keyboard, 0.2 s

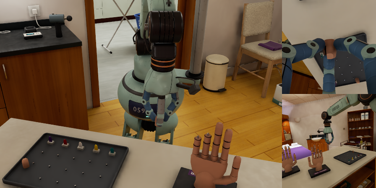R 57 435 662, 0 100 -1, -89 -1 -46, 15, tips 0 -15 146, 14 8 146, -14 8 145. Base. Camera 684, 1 48 88, 100 -1 0

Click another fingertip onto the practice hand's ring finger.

> d46 r13 s7 q1 x15 index 1 -1 0
